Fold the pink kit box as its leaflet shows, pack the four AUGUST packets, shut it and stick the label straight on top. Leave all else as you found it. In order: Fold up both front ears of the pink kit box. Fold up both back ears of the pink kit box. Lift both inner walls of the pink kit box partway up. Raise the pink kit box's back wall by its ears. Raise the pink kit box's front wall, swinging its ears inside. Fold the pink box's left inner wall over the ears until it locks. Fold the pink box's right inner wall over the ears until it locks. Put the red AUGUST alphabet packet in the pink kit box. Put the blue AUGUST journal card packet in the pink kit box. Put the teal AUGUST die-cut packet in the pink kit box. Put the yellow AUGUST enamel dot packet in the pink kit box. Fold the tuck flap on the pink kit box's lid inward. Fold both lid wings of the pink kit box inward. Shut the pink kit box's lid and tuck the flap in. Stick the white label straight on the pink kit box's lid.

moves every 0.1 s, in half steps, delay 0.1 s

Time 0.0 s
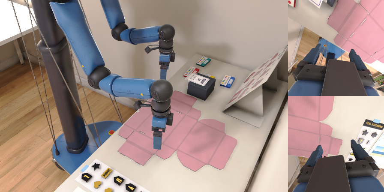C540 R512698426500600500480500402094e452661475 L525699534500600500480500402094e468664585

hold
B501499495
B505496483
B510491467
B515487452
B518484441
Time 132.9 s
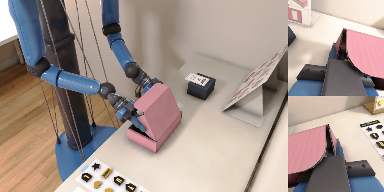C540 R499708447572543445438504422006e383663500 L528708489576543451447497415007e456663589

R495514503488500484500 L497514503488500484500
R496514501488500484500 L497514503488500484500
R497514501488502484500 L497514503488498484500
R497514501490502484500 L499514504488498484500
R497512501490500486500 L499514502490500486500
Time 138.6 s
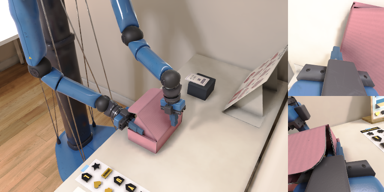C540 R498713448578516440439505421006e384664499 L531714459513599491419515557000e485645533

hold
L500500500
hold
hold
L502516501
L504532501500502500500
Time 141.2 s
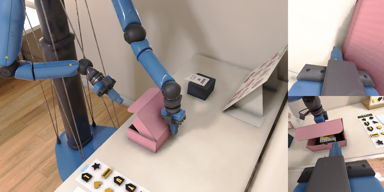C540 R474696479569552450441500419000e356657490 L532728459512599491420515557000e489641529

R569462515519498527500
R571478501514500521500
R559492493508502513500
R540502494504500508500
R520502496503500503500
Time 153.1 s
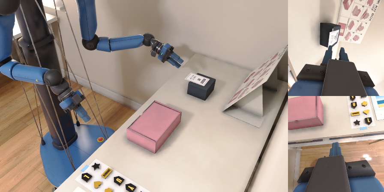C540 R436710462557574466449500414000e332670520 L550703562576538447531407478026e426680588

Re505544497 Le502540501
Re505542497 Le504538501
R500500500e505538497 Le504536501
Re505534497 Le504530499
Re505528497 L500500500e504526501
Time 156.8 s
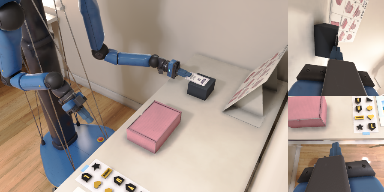C540 R442710460561574473461499408000e340689518 L563715552582507443506400496000e437696588

R589494457490434499500 L496470501512500516500
R590494453492430500500 L496464501514500521500
R590494453492430500500 L493458502517500526500
R590494455490430499500 L489456501519500527500
R588494454490430499500 L480462490516500524500
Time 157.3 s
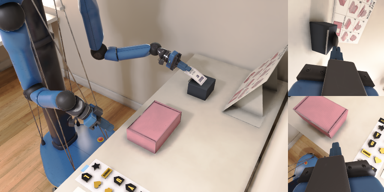C540 R466709447568573509522491403000e371696498 L561705553578529445524404483000e436696588

R586494453489430501500 L467470471511498518500
R581494456489432501500 L454480446507498511500
R574494458492438500500 L446490424
R556496467494452500500 L442498417
R536498478496468501500 L441500414
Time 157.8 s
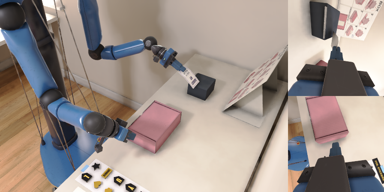C540 R488707435552575542575484436000e400684468 L550700539575542449535409476000e432696588

R518500491496486499500 L439500414499502497500
L438498416
R497500501 L438498416
R498500499500500500500 L439500414498500499500
L441500413
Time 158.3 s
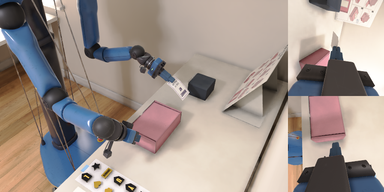C540 R491707433548575545581482444000e407678462 L533700516575541448533409476000e426696591

L443500413
L441500414
L440500416
L441500414498500499500
L441500414
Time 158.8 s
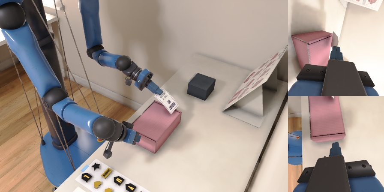C540 R491707433548575545581482444000e408678462 L517700492575540448533409477000e430696589

L442500417499502497500
L447502423499502497500
L456506438495500494500
L469508457491500489500
L484510478492500487500
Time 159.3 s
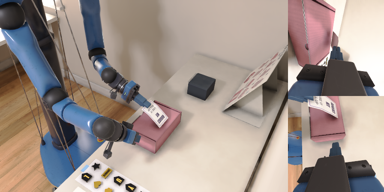C540 R491708433548575545581482444000e407678462 L503701472577535447529406480000e434696579

L494508492493502489500
L499506497495502494500
L500502500
hold
hold
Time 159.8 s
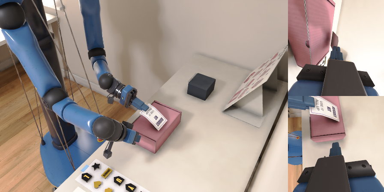C540 R491707433548575545581482444000e407678462 L501702470579528445523404484000e433696579

hold
hold
R498498499 L497500501
hold
R497498501
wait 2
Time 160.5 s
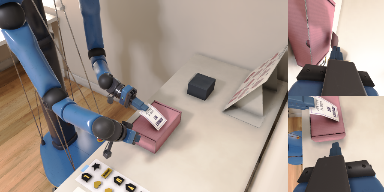C540 R491707433548575545581482444000e407678462 L501702470579528445523404484000e433696579

hold
L500506500499500497500
R501498503 L500514500497502497500
R512498514501500503500 L500520500
R528498532503500505500 L499520502
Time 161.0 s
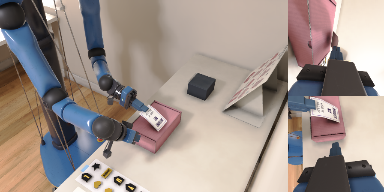C540 R491707434548575546581483444000e407679462 L501705470579526444522404485000e433696580

R548494555506500508500 L499518502
R561492573507502511500 L497518503
R571490583507502511500 L496518505
R572494585507500511500 L494516505
R562504576507500511500 L495518503
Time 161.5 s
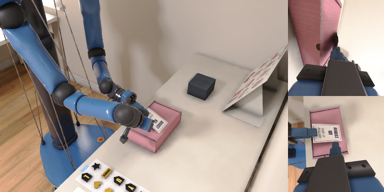C540 R507706451541576550582493443000e416675466 L500710471579526444522403485000e433696581

R550518560506500508500 L495518503
R530526537503500505500 L495514503
R514530517501500503500 L497510501
R503530505
R502528501 L500502500
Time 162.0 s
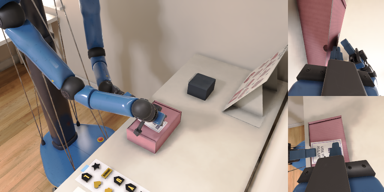C540 R516712463536577553582500443000e425671470 L499714472579526444522403485000e433696582

R500522500
R500516500
hold
R498510499
hold
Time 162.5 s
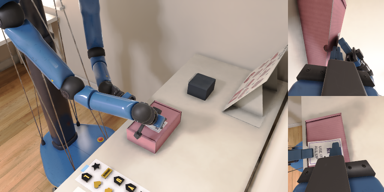C540 R517715463537576553582500443000e425670470 L499714471579526444521403485000e433696581

hold
L500498500500500500514
L500496500
L499494502
L497494501
L495494503
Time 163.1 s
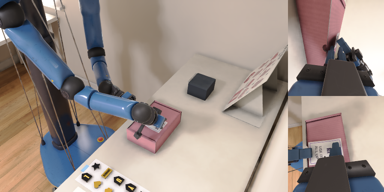C540 R516715463537576553582500443000e425671470 L499713472579526444521403485014e433696581

L494496505
L486500510
L479502514
L471500518
R499508502 L468496523
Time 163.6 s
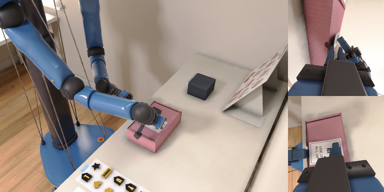C540 R517715463537576553582500443000e425671470 L495712475579526444521403485014e432696585

R497496501 L465488525
R494486505 L466480527500500500526
R473486519 L479472535
R454496532 L494464546
R463510526 L512456556
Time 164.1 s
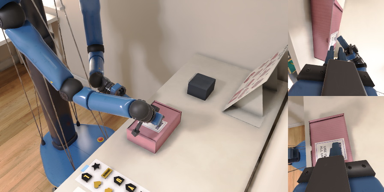C540 R513714465537577552582500443000e422673471 L488707483579526444522404485024e430696594

R481518513 L524452558
R495516503 L529460547
R500504500 L527472536
R500492500 L516486517
R494480505 L505496506
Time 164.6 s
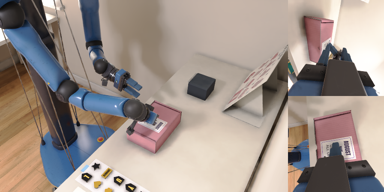C540 R509715468537577553582500443000e417678475 L493697496579526444522403485040e426695604

R471482518
R452496533
R462512528
R484522512
R495518503
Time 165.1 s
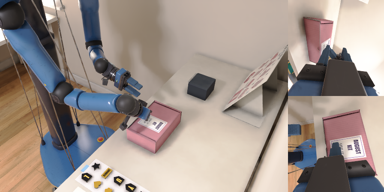C540 R501715473537577552582500443000e410683479 L493697496579526444521403485040e426695605

R500504500
R501486498
R501472498
R500476500
hold
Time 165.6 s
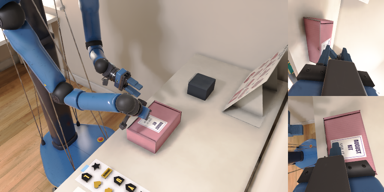C540 R501712473537577552582500443000e410684479 L494697496579526444521403485040e426695605

hold
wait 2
R492496487499500496500
R484492472497502491540
R471488451494504486500
R462484434491506482500
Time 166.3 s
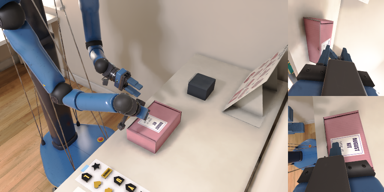C540 R500711471540576551582497442000e408684478 L494697496579526444521403485040e426695605

R455484421490510484500
R453484416491516489500
R454486419490520493500
R458488426491522495500
R470490442494518498500
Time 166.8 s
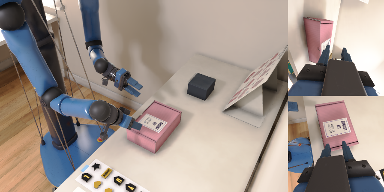C540 R488707450554575539573481434040e398688476 L493697496579526444521403485040e426695605

R478494462496512499500
R490498480
hold
hold
hold
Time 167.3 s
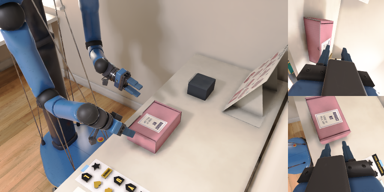C540 R482706440559575531566478428040e394689475 L493697496579526444521403485040e426695605

hold
hold
hold
hold
hold
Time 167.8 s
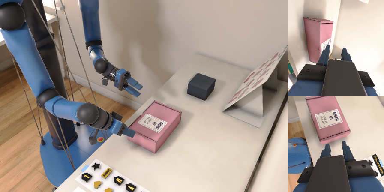C540 R482706441559575531566478428040e394689475 L493697496579526444521403485040e426695605

hold
hold
hold
hold
hold
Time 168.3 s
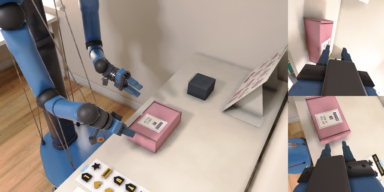C540 R482706441559575531566478428040e394689475 L493697496579526444521403485040e426695605

done
